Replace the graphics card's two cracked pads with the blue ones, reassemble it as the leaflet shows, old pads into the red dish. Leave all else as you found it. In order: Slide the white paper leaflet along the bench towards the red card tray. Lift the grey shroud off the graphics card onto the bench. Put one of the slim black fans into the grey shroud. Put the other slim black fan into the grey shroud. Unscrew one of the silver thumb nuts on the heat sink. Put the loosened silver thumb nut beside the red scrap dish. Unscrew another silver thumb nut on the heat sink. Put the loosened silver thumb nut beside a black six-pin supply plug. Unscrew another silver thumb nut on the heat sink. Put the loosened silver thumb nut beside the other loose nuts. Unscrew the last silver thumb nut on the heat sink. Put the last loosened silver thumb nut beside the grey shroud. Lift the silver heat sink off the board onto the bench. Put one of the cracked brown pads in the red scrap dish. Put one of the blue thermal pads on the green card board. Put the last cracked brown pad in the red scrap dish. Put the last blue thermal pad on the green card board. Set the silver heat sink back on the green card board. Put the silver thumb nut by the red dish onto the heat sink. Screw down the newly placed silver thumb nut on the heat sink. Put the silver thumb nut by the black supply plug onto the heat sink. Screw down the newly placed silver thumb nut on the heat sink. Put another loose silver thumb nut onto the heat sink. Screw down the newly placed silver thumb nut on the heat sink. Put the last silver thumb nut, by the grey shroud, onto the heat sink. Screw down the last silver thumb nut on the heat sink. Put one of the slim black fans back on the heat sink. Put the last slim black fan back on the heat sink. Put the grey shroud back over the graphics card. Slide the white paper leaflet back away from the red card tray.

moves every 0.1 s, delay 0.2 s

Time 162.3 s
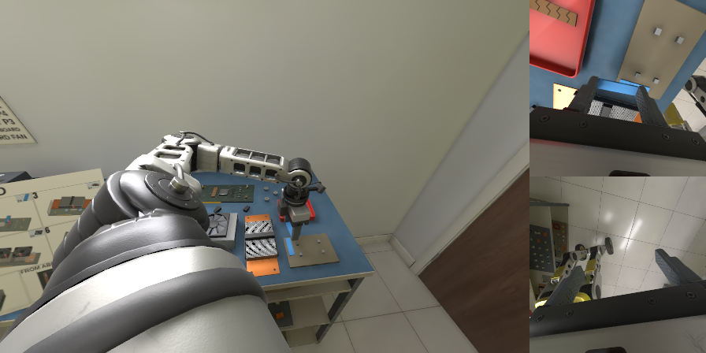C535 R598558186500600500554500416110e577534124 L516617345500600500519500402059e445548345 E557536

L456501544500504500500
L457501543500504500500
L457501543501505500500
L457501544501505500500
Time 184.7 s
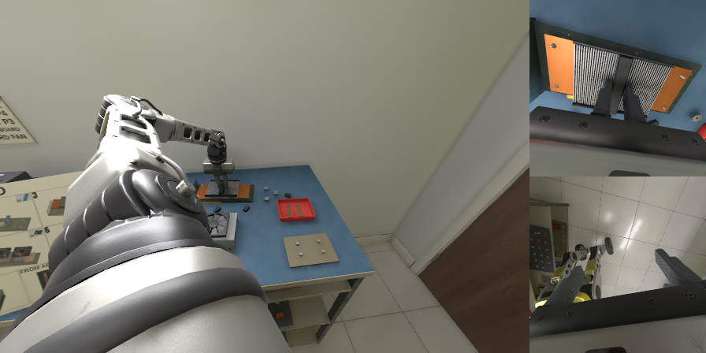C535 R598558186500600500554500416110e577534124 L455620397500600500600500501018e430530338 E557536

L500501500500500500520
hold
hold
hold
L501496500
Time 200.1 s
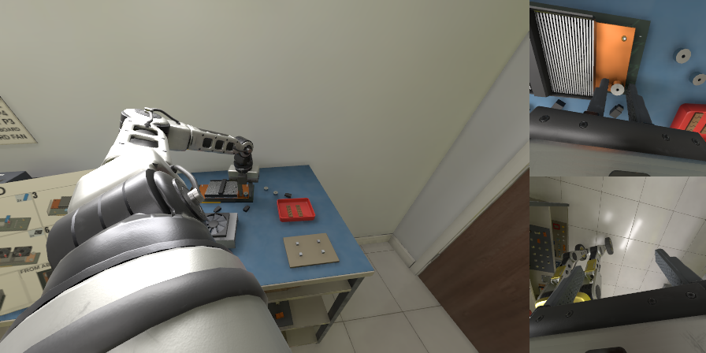C535 R598558186500600500554500416110e577534124 L480623388500600500600500501028e435537341 E557536

L500500500500443500500
L500500500500447500471
L500500500499467500500
L500500500499489500500
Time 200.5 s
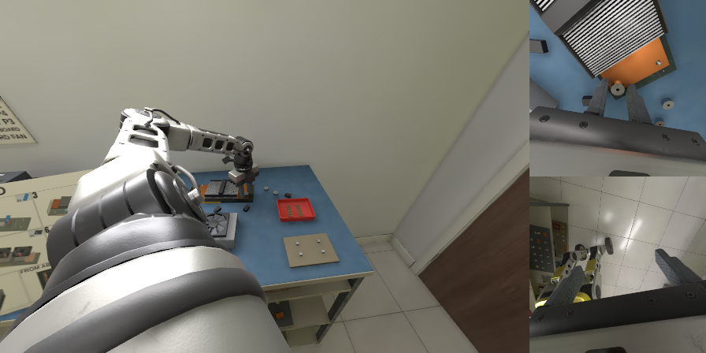C535 R598558186500600500554500416110e577534124 L480623388500600500554500584026e435537341 E557536

L500500500500498500500
L500500500500504500500
L500500500500525500500
L500500500500546500500
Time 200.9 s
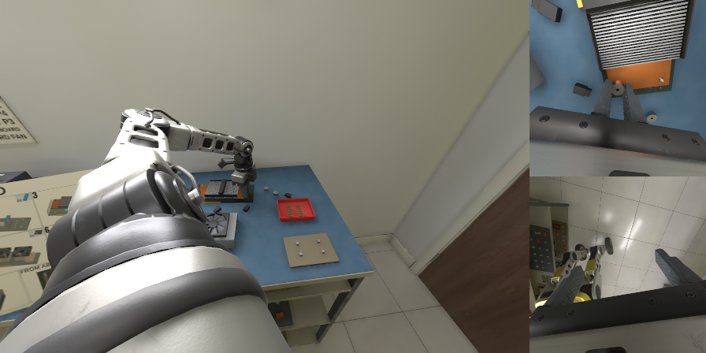C535 R598558186500600500554500416110e577534124 L480623388500600500537500593017e435537341 E557536

L500500500500555500500
L500500500500557500500
L500500500500558500500
L500500500500558500500
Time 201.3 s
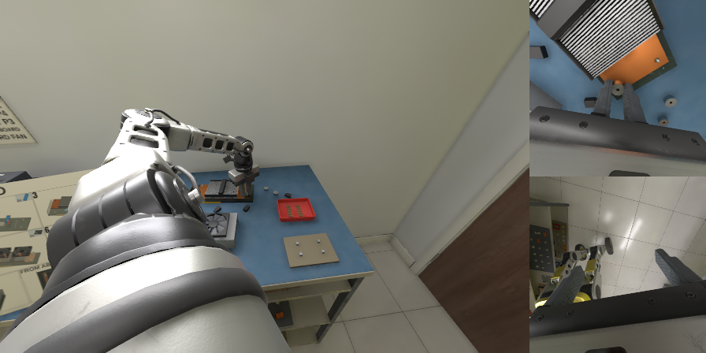C535 R598558186500600500554500416110e577534124 L480623388500600500588500548017e435537341 E557536

L500500500500557500500
L500500500500557500500
L500500500500558499500
L500500500500558499500
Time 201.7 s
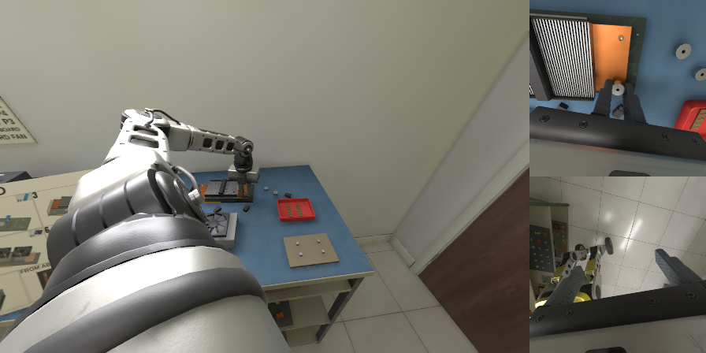C535 R598558186500600500554500416110e577534124 L480623388500600500593500463017e435537341 E557536

L501500500500557500500
L501500500500557500500
L501500500500557500500
L501499500500557500500
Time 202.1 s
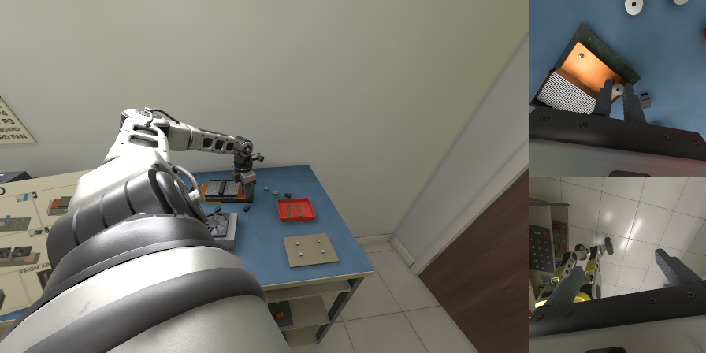C535 R598558186500600500554500416110e577534124 L480623388500600500530500405017e435537341 E557536

L500499500500558500500
L501499500500558500500
L501499500500557500500
L501499500500557500500
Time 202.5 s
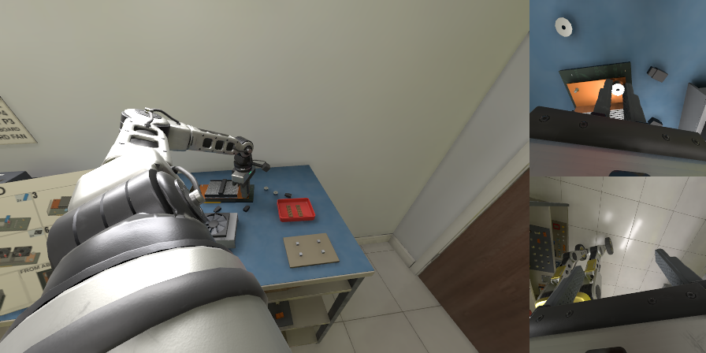C535 R598558186500600500554500416110e577534124 L480623388500600500446500416017e435537341 E557536

L500499499500557500500
L500499499500557500500
L500499499499558500500
L500499500500554500500
